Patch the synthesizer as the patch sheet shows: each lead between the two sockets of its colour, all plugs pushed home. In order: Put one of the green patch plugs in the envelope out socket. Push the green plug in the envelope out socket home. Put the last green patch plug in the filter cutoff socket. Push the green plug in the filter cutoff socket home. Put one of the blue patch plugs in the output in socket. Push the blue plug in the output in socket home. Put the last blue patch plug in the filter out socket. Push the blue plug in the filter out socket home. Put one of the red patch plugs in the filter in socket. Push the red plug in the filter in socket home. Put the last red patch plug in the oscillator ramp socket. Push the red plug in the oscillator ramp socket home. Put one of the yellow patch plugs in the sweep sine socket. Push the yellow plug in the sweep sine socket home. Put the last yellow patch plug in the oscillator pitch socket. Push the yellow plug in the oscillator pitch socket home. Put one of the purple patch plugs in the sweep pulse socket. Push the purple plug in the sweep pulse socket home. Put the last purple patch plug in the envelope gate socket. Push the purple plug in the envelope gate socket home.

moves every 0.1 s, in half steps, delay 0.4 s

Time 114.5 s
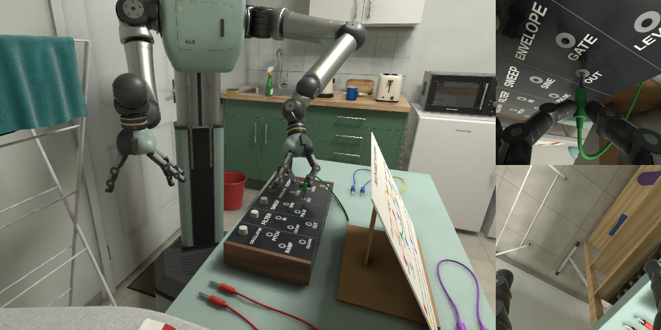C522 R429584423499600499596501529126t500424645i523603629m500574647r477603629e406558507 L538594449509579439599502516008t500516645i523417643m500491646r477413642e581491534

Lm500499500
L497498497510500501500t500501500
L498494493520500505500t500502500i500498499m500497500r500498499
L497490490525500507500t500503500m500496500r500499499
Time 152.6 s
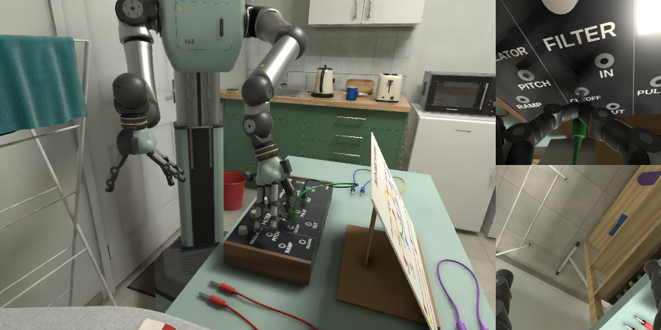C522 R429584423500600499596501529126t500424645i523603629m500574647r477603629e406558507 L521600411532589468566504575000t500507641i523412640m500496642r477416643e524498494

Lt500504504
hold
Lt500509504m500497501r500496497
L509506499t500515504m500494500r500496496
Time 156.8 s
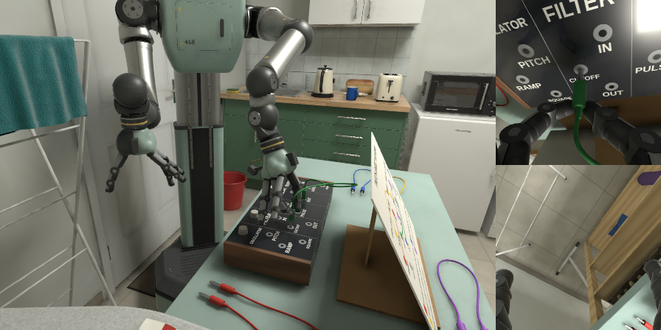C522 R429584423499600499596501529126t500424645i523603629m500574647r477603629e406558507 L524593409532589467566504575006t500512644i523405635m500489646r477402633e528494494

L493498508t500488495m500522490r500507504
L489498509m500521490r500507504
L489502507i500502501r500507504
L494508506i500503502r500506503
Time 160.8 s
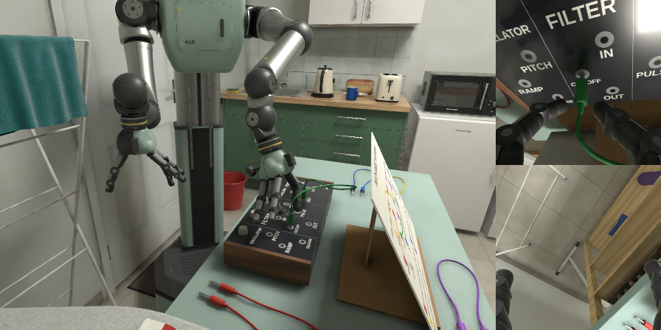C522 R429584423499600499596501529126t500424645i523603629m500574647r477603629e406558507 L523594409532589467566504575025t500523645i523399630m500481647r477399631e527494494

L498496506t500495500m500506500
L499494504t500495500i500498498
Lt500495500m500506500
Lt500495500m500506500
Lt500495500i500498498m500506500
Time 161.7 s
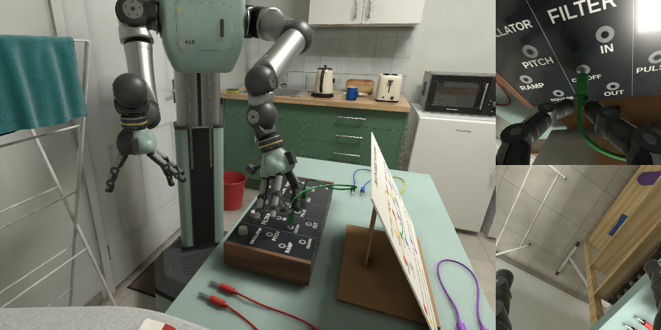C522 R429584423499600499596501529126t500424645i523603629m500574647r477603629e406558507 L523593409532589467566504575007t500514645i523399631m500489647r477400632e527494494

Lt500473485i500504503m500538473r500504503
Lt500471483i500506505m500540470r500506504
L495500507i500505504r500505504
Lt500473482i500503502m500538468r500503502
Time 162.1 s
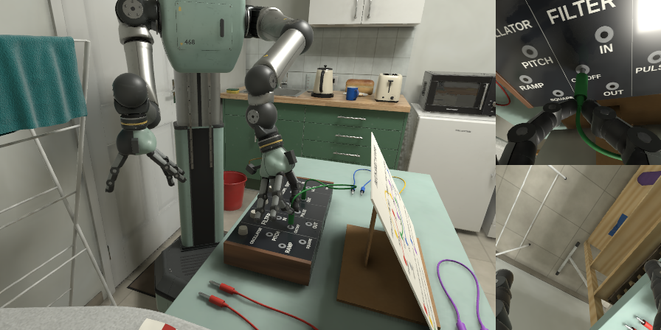C522 R429584423499600499596501529126t500424645i523603629m500574647r477603629e406558507 L523592409532589467566504575001t500512645i523400632m500493647r477400632e528494494

Li500503502
L490502509r500501500
L490508509i500503502r500502501
L490512509i500503502r500504503
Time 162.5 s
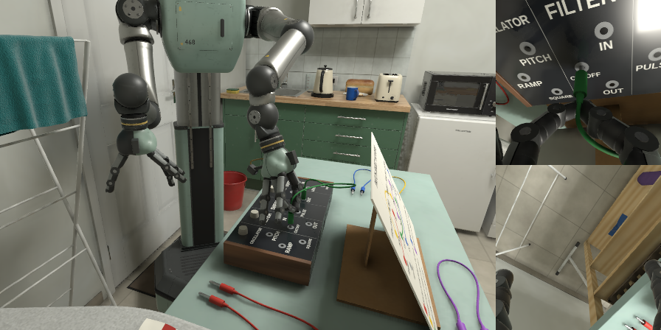C522 R429584422499600499596501529126t500424645i523603629m500574647r477603629e406558507 L524592409532589467566504575000t500507644i523408638m500498645r477410639e528494494

L490514511r500506503
L490518511r500504502
L488520511r500501500
L488522511r500502501
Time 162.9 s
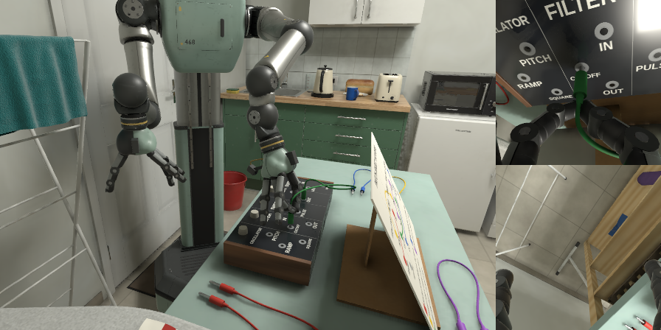C522 R429584423499600499596501529126t500424645i523603629m500574647r477603629e406558508 L524593409533589467565504575000t500507644i523411640m500497645r477412640e528494494

L489526513r500504502
L489528513r500504502
L489532513
L489536513r500502501
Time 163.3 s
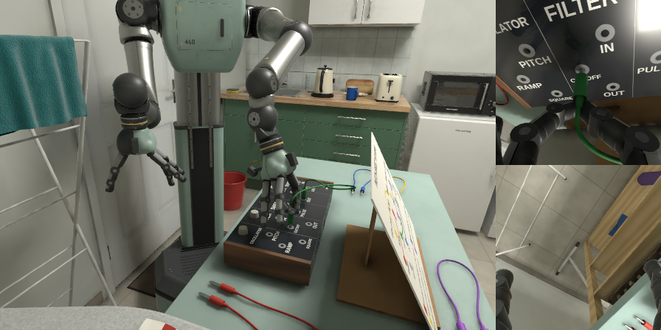C522 R429583423499600499596501529126t500424645i523603629m500574647r477603629e406558507 L524594409533588467565504575000t500508644i523413641m500497645r477416642e527495494

L487538514e471528498
L487532514e475526500
L487522514r500501500
hold
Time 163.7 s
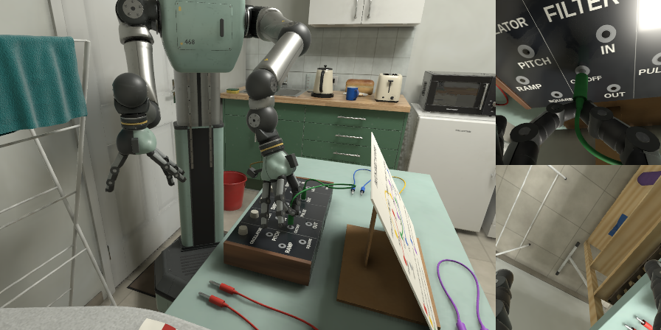C522 R429583423499600499596501529126t500424645i523603629m500574647r477603629e406558507 L524595408533588466565504576000t500508644i523413641m500497645r477419644e526496494

Lm500539468r500501500
Lr500501500
hold
L487516514t500475484i500499499m500536472r500499499
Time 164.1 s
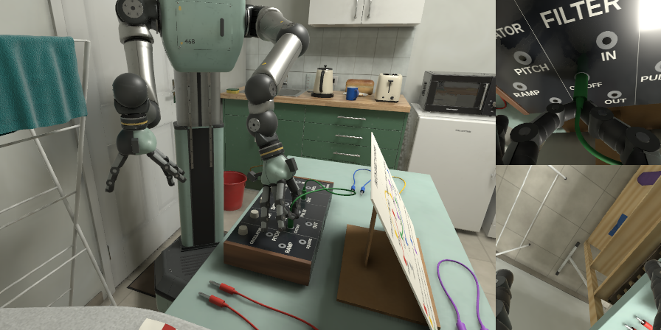C522 R429584423499600499596501529126t500424645i523603629m500574647r477603629e406558507 L524597408533588466565504576000t500508644i523413641m500497645r477421645e525496494

L486508516t500488493i500494495m500519487r500489495
L486504516t500506500i500488491m500494499r500481489
Lt500514501i500486489m500483501r500482489
L485504514i500489491m500481502r500487491
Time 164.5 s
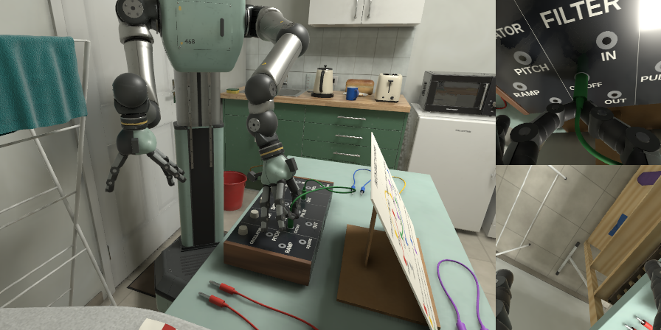C522 R429584423499600499596501529126t500424645i523603629m500574647r477603629e406558507 L524597408533588466565504575000t500508644i523413641m500497645r477422645e525496494

Lt500512502i500494495m500481503r500490492
Lt500507501m500491501r500494495
Lt500503500m500499500
hold
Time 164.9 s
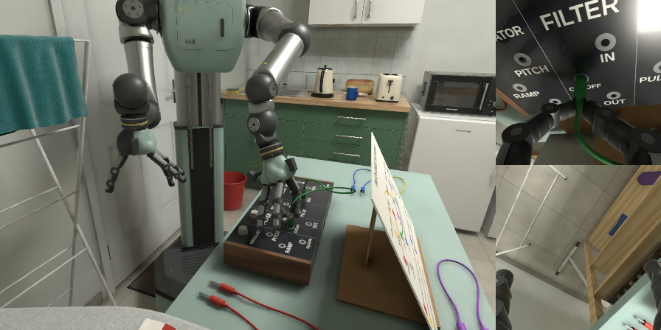C522 R429584422499600499596501529126t500424645i523603629m500574647r477603629e406558507 L523597409532589467566504575008t500515644i523402633m500489645r477405635e526496494

Lt500499500m500503500
hold
L495492509
L490478511
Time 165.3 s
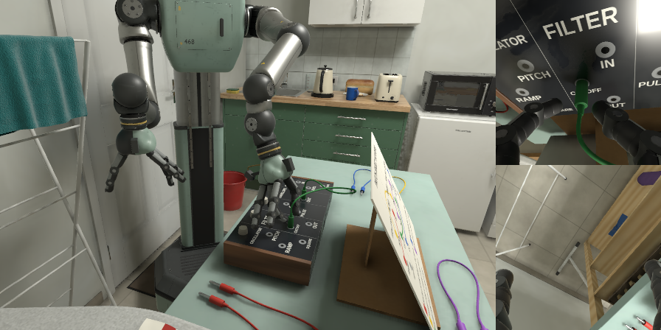C522 R429584423499600499596501529126t500424645i523603629m500574647r477603629e406558508 L522597410532589467566504575028t500523645i523397629m500477647r477398629e526496494

L483462518
L474450525
L471436528
L469424527
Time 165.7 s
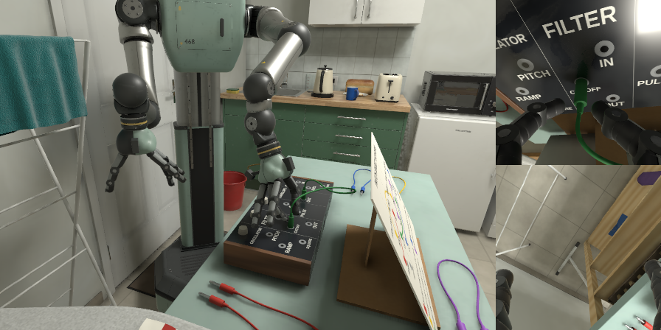C522 R429584423499600499596501529126t500424645i523603629m500574647r477603629e406558508 L522596410532589467566504575025t500522645i523397629m500479647r477398629e526496494

L475414523e513456500
L481408519e511450499
L485408514e506448502
L487406512e501430504
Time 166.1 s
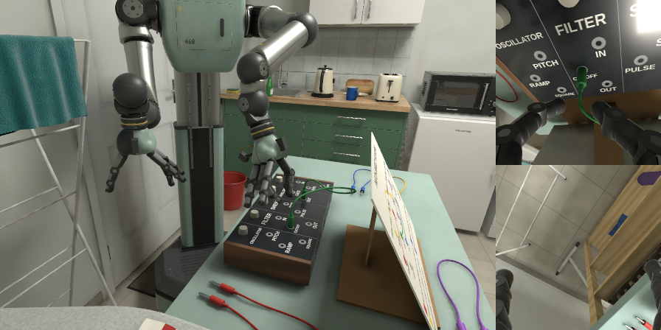C522 R429584423499600499596501529126t500424645i523603629m500574647r477603629e406558508 L517584414532589467566504575025t500522645i523397629m500480647r477398629e530489494

L490424511e496436505
L491460507e497470503
hold
hold
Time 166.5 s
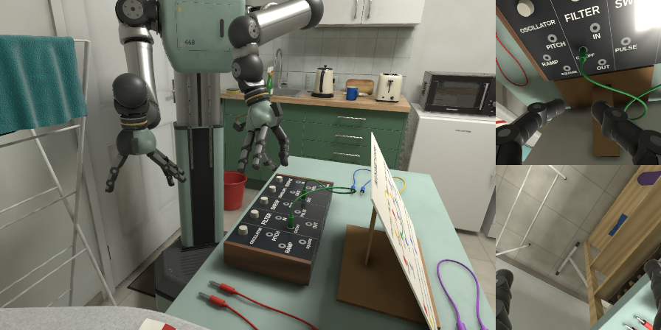C522 R429584423499600499596501529126t500424645i523603629m500574647r477603629e406558507 L514564417532589467566504575025t500522645i523397629m500480647r477398629e533476494

hold
hold
hold
L494500504
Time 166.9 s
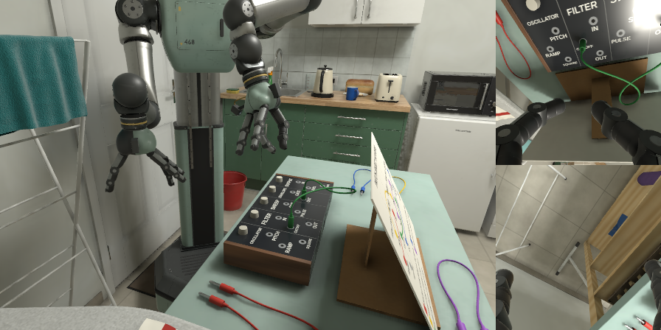C522 R429584423499600499596501529126t500424645i523603629m500574647r477603629e406558507 L513556418532589467566504575025t500522645i523397629m500480647r477398629e532466495

L494502504
L494502504
hold
hold
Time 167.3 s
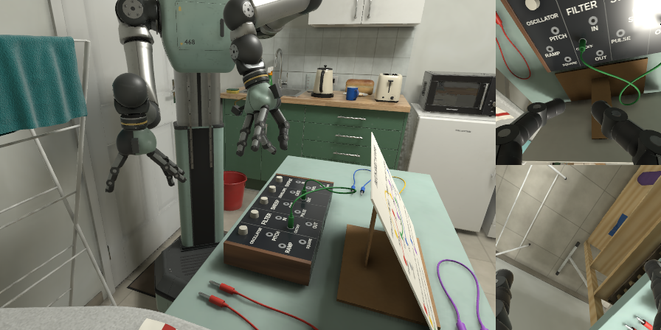C522 R429584423499600499596501529126t500424645i523603629m500574647r477603629e406558507 L513556418532589467566504575025t500522645i523397629m500480647r477398629e532466495

B500500501
B499501510
B498502526
B496503543
B495503554
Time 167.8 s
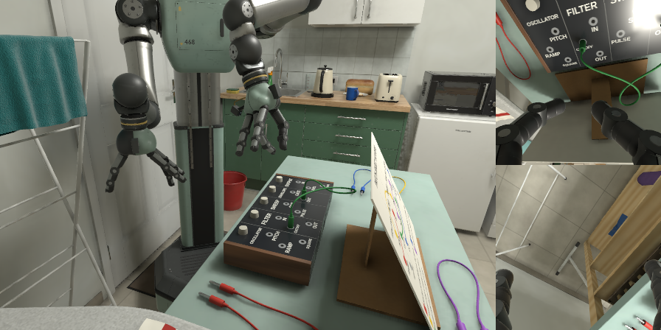C522 R429584423499600499596501529126t500424645i523603629m500574647r477603629e406558507 L513556418532589467566504575025t500522645i523397629m500480647r477398629e532466495

B495502557
B495502550
B496502534
B498502515
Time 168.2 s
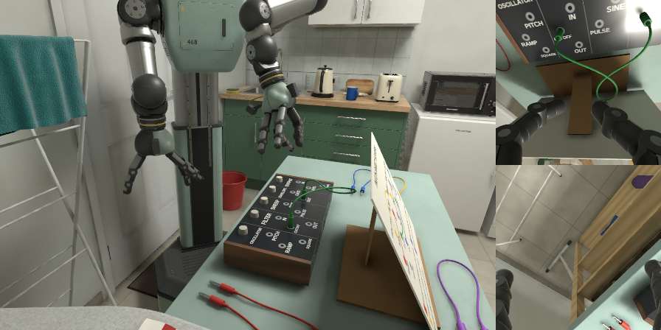C522 R444584422500600500593500538126t500424645i523603629m500574647r477603629e412558506 L528556425535589471559503581025t500522645i523397629m500480647r477398629e538466502

L490500509
L487508500
hold
hold
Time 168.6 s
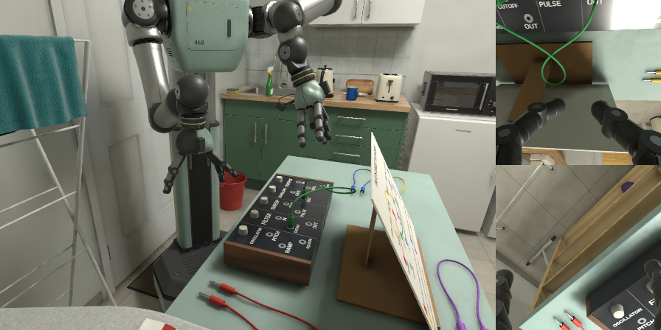C522 R464583427500600499587501549126t500424645i523603629m500574647r477603629e422559506 L548556440538589475548504588025t500522645i523397629m500480647r477398629e552464521

hold
hold
hold
hold
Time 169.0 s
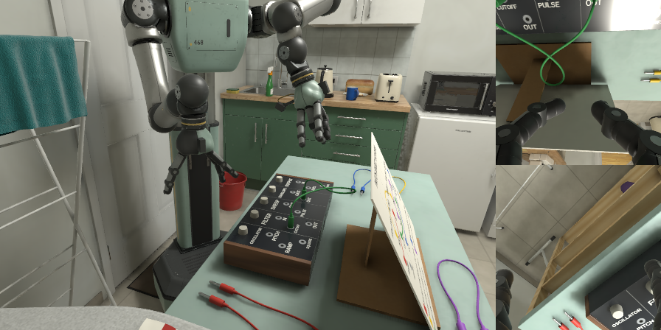C522 R464584426500600500587500549126t500424645i523603629m500574647r477603629e423559506 L546556440538589475548504588025t500522645i523397629m500480647r477398629e552465522

L496504505
R497500503 L499504510501496503500
L513518530506480513500e482518485
L523534550512464525500e489528488
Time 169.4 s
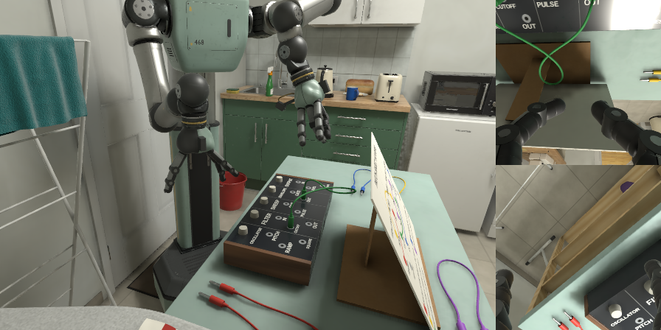C522 R464583427500600499587501549126t500424645i523603629m500574647r477603629e423559506 L547556440538589475548504588025t500522645i523397629m500480647r477398629e552464522

L528540559512456532500e502536494
L527546562512456534500e505532498
L526546564509456535500e510532501
L522544565507456536500e522548510
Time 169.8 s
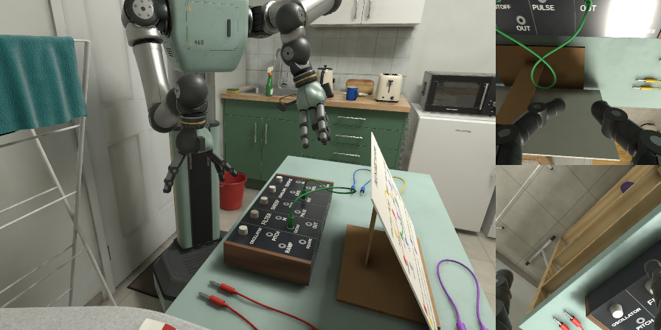C522 R464583426500600499587500549126t500424645i523603629m500574647r477603629e423559506 L549559443535592481539504592025t500522645i523397629m500480647r477398629e553464522

L523546567502456537500e536558523
L526546571498458535500
L543546578496456535500
L555544585492456535500
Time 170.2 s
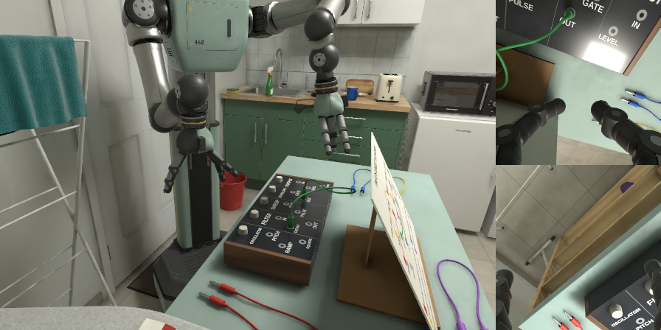C522 R464584426500600499587500549126t500424645i523603629m500574647r477603629e423559506 L557567454514599496503504600025t500522645i523397629m500480647r477398629e561466528

L567542589486458533500
L578542593481456529500
L582542594479456529500
L580542591478456528500
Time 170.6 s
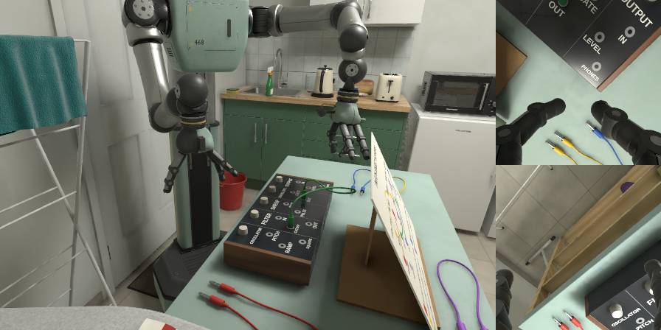C522 R464583426500600499587500549126t500424645i523603629m500574647r477603629e423559506 L567575467490599493467504594025t500522645i523397629m500480647r477398629e577475544

L581540590474456525500
L580542587471456524500
R497502501 L567540570468460525500
L554540551465466528500
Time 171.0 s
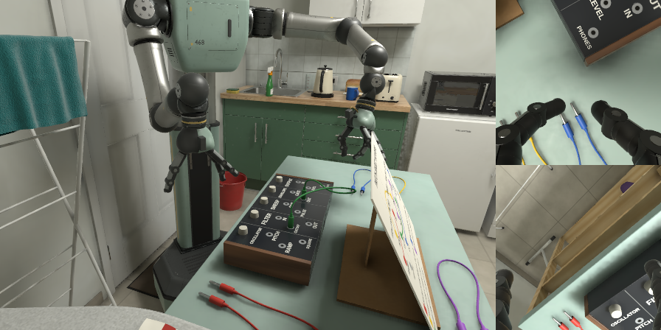C522 R464583427500600499587501549126t500424645i523603629m500574647r477603629e423559506 L584584485474593473437505578025t500522645i523397629m500480647r477398629e590486576

L541538527460474530500
L530536512458482530500
L514524507473490518500
L499510504489496507500
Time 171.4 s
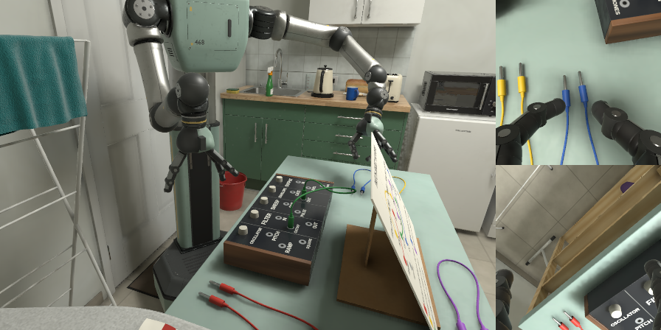C522 R464583427500600499587501549126t500424645i523603629m500574647r477603629e423559506 L601592501470578445415505553025t500522645i523397629m500480647r477398629e590493604

hold
hold
L485526482
L476554464
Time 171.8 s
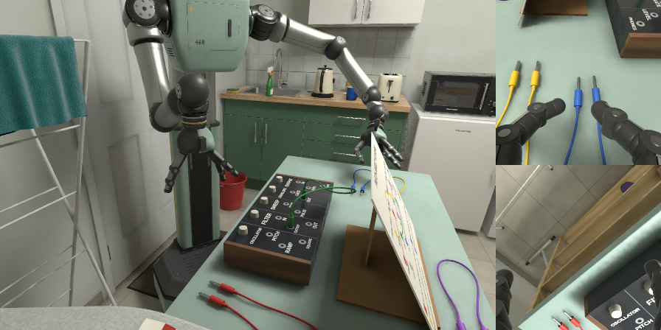C522 R464583427500600499587501549126t500424645i523603629m500574647r477603629e423559506 L608597504466558426410502543025t500522645i523397629m500480647r477398629e588502609

L472564459501498498500e489564399
L476558464e482560405
L484548480
L488546498
